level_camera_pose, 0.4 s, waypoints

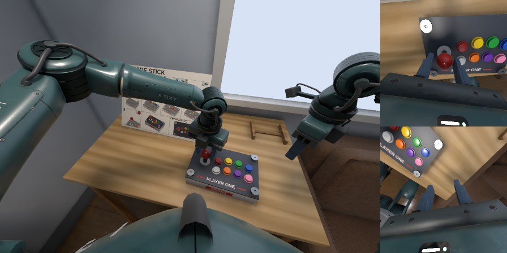R 287 313 236, 0 100 1, 79 0 62, 45. L 54 409 294, 0 100 0, 84 0 -55, 44. Base. Camera 514, 0 69 72, 100 0 0
R572578309500600501579500562045 L513602323500600500584500445044 B500500500

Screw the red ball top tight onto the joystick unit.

L513602323500600500593500536044
